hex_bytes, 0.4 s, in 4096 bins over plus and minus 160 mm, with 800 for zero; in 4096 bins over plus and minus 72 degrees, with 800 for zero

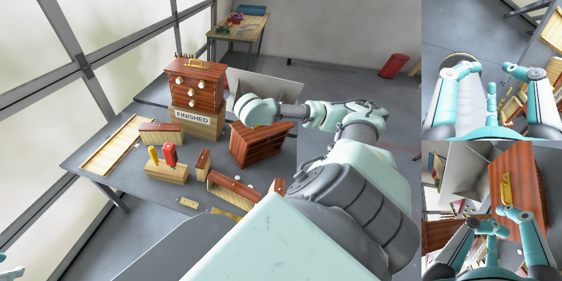R 190 440 560, 32 61 72, -25 79 -56, 23, tips 0 24 114, 15 9 147, -15 9 147. L -451 461 39, -7 95 30, -55 -29 78, 43, tips 0 30 147, 26 -15 147, -26 -15 147. Base. Head -40 47. Camera 1511, 0 73 68, 100 0 0

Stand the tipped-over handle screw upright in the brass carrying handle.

80099A934800800800D63800800800800800800800800800800800800800800800B23800800800800800800800800800800800800800800
